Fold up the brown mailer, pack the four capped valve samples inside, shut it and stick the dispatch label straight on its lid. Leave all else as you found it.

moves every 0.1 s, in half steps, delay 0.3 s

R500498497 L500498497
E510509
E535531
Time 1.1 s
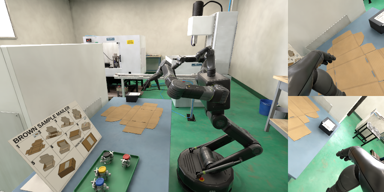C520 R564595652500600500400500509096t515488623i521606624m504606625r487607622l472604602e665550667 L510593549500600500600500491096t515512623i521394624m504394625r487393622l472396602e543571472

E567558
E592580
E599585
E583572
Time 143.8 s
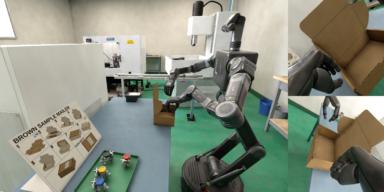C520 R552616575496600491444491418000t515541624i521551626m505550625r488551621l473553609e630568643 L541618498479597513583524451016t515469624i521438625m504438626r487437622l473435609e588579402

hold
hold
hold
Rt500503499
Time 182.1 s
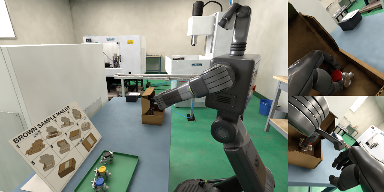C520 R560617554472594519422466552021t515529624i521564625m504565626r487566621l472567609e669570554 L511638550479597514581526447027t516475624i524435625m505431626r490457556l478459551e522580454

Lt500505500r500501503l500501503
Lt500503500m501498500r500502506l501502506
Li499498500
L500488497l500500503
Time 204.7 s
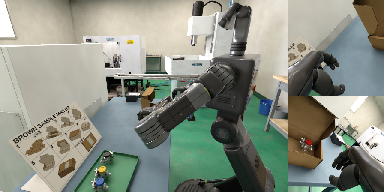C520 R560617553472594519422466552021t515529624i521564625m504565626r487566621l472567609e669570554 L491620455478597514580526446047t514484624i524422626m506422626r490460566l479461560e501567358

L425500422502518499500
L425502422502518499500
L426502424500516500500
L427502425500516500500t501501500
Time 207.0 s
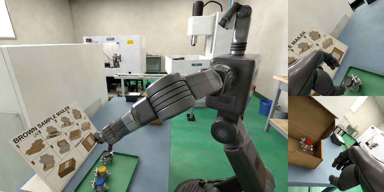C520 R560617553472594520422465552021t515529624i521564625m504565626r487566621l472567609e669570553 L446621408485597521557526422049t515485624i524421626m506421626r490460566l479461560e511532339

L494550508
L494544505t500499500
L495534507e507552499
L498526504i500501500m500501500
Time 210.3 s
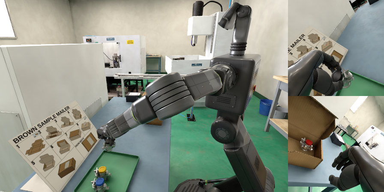C520 R560617553472594520422466552021t515529624i521564625m504565626r487566621l472567609e669570554 L451619417483597520560526425023t514474624i525438625m506434625r490459557l478459552e511532339

L575494578500484500500
L575494578500484500500e495606519
L575496578500484500500e494620536
L575496578500484500500e495630554
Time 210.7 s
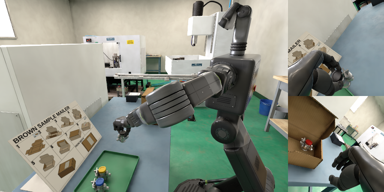C520 R560617553472594520422466552021t515529624i521564625m504565626r487566621l472567609e669570554 L468618433481597518569526433023t514474624i525438625m506434625r490458556l478458551e510545340

L578496578500484500500e501638572
L577496576500484500500e509636592
L574496576500482500500t505469488r499499499e513626612
L575496578499482498500
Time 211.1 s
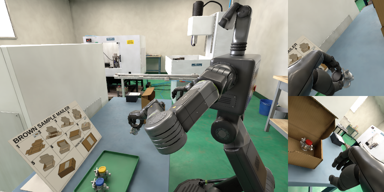C520 R560617553472594520422466552021t515529624i521564625m504565626r487566621l472567609e669570554 L484617449479597516577526442023t514474624i525438625m506434625r490458556l478458551e510572350

L575496578497484500500
L575494578498484501500t505470489i496516494
L576494575500484500500e539562637
L572494580500486500500e541544633
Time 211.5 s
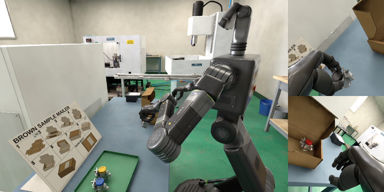C520 R560617553472594520422466552021t515529624i521564625m504565626r487566621l472567609e669570554 L501616466478597513584526452023t515474624i525437626m506434625r490457556l478458551e514597376

L552496590500492500500e534526625
L532498598e527510613
L524500603e525498604
L522498604t501470489m500513495e527490600
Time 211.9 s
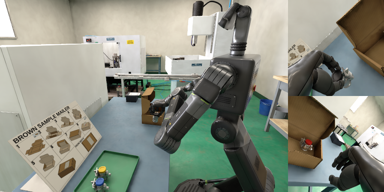C520 R561617554471594519422465552021t515529624i521564625m504565626r487566621l472567609e669570554 L516615483476597511588526461023t517474624i523437626m505435625r490457556l478458551e522607404

L519498604e526484593
L515498602502504499500e516474588
L514498603502506499500e514468582
L512498592e510464575
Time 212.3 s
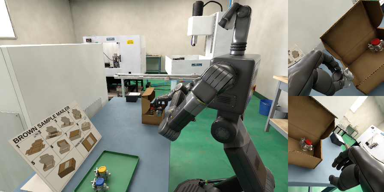C520 R561617554472594519422466552021t515529624i521564625m504565626r487566621l472567609e669570554 L521615505476597510589526461023t517474624i523437626m505435625r490457556l478458551e528605426

L508498556502504499500e503474544
hold
hold
hold
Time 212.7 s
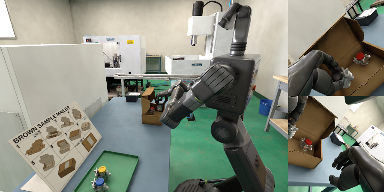C520 R561617554472594519422466552021t515529624i521564625m504565626r487566621l472567609e669570554 L525615526477597510588526459023t516474624i523437626m506435625r490457556l478458551e530599441

L499498496501500502500
hold
L480520498
L452550496
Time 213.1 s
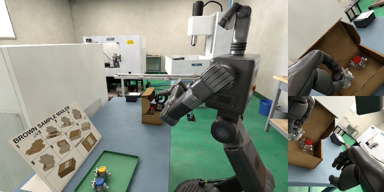C520 R560617553472594519422466552021t515529624i521564625m504565626r487566621l472567609e669570554 L524615527477597511587525458023t516474624i523437626m506435625r490457556l478458551e529599440

L432570502
L429568515t501470489
L441558520
L462546516e495494504
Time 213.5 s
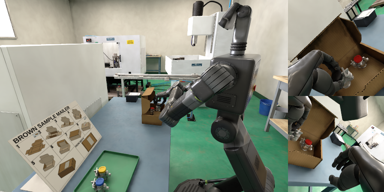C520 R561617554471594519422466552021t515529624i521564625m504565626r487566621l472567609e669570554 L518623527476597511587526458023t516474624i523437626m506435625r490457556l478458551e527600436

L484534508e498498504
L493524501t502472490i498516494
L500516497t501486497i499508498m500507498
L500504497t501500500i500499500m500501500
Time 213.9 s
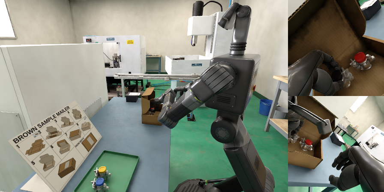C520 R560617554472594519422466552021t515529624i521564625m504565626r487566621l472567609e669570554 L507635531476597511587526458023t514474624i523437626m506434625r490457556l478458551e527600436

Lt500501500m500499500
Lt500501500i500498500m500498500
Lt500501500i500498500m500498500
Lt500502500i500497500m500497500
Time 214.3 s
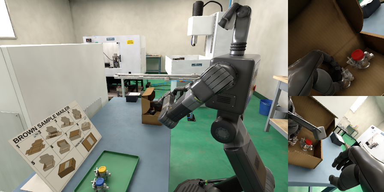C520 R561617554472594519422466552021t515529624i521564625m504565626r487566621l472567609e669570554 L507638531476597511587526458026t515476624i523436626m506434626r490457556l478458551e527600436

Lt500505499i500492499m500494499r500501502l500500502
Lt500503500i500493500r500502506l501502505
Lm501497500r500501504l501504505
Lt501499500i500499500r500501506l501502505
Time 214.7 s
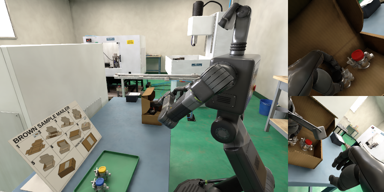C520 R560617554472594519422466552021t515529624i521564625m504565626r487566621l472567609e669570554 L507638531476597511587526458032t514478624i523433626m506430626r490457556l478458551e527600436

L500488497r500501505l500500503
L502472496l500500503
L518460490t500501500i500499500
L542460478r500500501
